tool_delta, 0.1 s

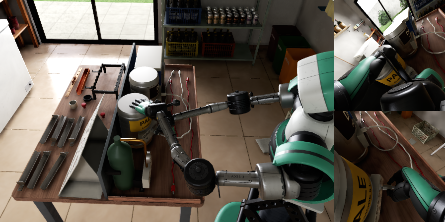R -45 988 910, -59 79 14, 68 40 61, 1, tips 8 38 122, 15 63 126, 7 45 63, -10 43 56, -22 42 50. L -88 859 879, -9 98 16, 47 18 -86, 30, tips 55 -104 74, 27 -143 97, 4 -155 100, -17 -145 97, -40 -123 85. Base. Camera 1080, 0 68 73, 100 0 0

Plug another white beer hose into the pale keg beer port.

R506496507501500499499t510526489i506466485m500500499r500500500l500500500 L505509518490501504485t499500500i502504504m512531523r502504504l500500500 B500500500
